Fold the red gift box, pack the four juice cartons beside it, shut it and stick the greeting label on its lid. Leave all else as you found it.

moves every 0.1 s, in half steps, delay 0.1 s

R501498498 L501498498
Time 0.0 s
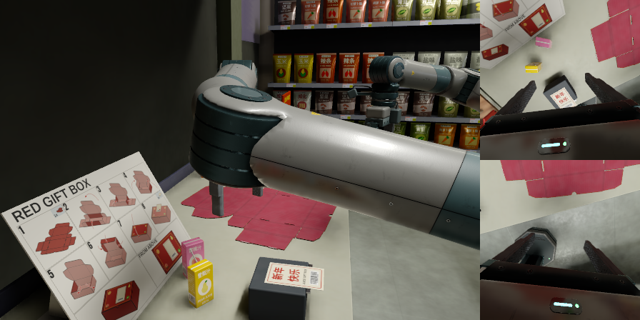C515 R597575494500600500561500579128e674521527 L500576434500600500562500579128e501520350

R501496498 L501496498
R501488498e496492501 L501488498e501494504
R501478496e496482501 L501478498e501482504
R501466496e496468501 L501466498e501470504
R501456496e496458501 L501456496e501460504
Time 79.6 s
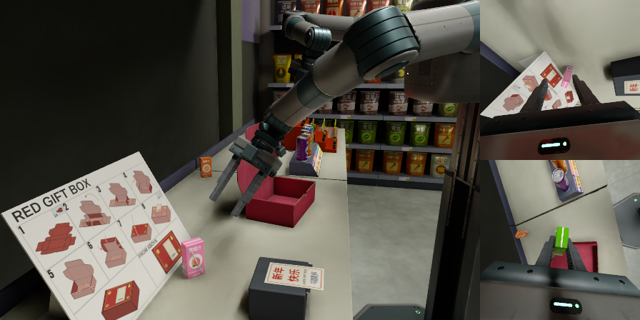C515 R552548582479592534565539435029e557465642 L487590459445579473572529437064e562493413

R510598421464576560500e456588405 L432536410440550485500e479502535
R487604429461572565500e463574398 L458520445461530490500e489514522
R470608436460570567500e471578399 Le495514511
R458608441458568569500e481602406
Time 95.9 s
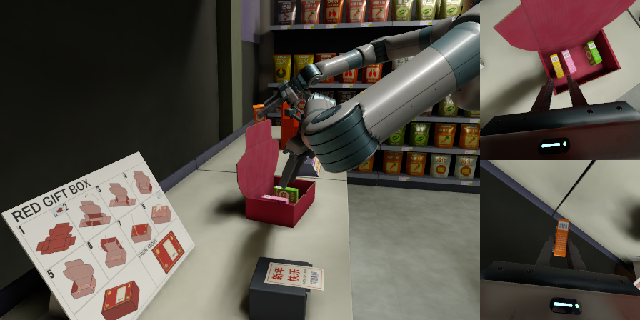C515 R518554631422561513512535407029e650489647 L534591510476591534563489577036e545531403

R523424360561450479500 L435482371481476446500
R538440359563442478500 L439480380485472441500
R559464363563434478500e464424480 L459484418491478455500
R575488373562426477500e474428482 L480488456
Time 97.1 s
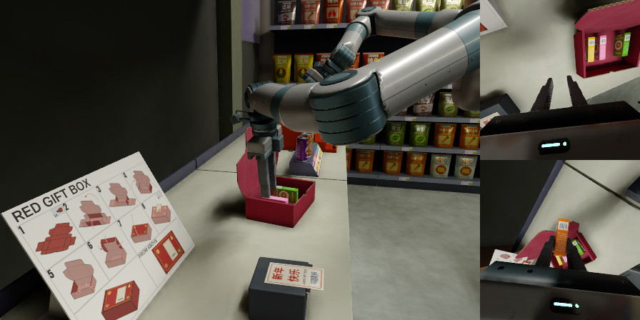C515 R547553573439579500574558535029e630464637 L520588484509598519543479588036e543518391

R475618406562442477500
R459618410560448481500
R449618415558454482500e358568343
R449620421555458486500e381586345 Le499504504
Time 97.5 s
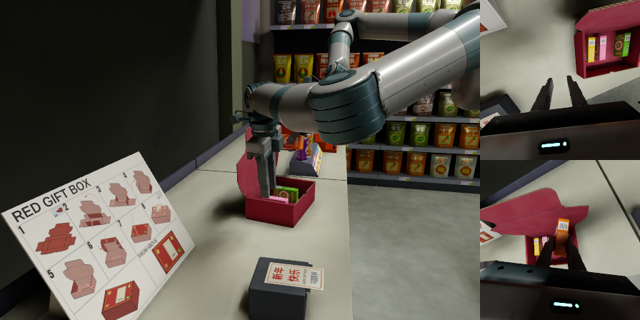C515 R544573557449585509560528575029e603469617 L520588484509598519543479588036e543518391

R462630440541470490500e416602373
R476640461525480493500e455624417
R492640485511490497500e491642462
R501630498
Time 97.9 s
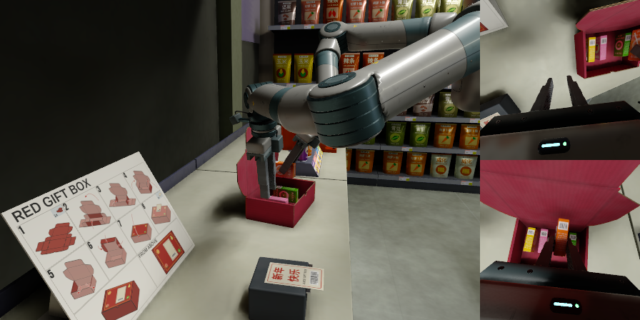C515 R536595546453585522545502589029e587485595 L519588483509598519543479588036e543519391

R505608504
R503584503
R504554501
R504532501
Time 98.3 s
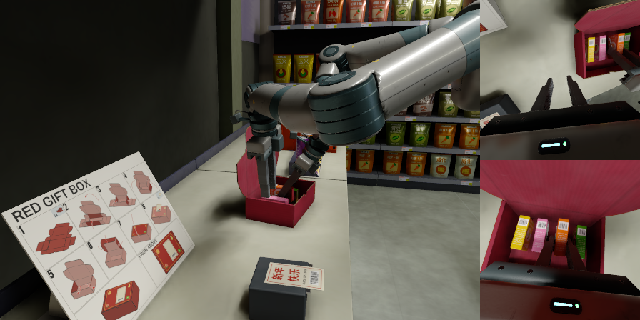C515 R536615545453585523543500590029e588503592 L520588484509598519543479588036e544518391

R503514503
R503506503500500500510
R501500503500500500507
hold
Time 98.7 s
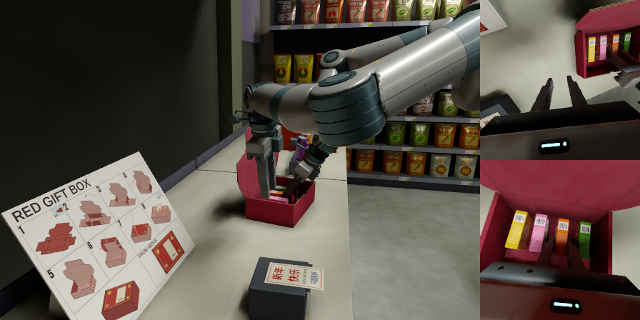C515 R536619545452585523543500590038e589507591 L520588483509598519543479588036e544518391

R502498501
hold
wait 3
R505498504 L505496504
R506500506 L505496506
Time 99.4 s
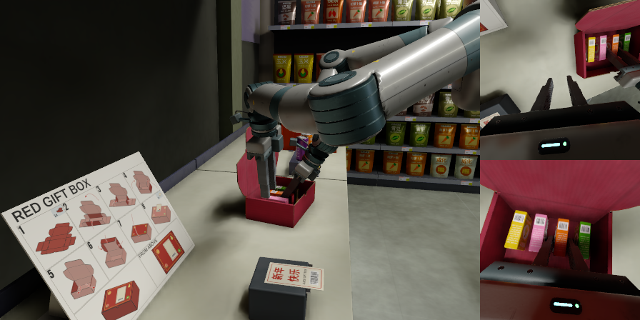C515 R536619545453585523543500590036e589507591 L520588484509598519543479588036e544518391

hold
hold
R503498503
hold
hold
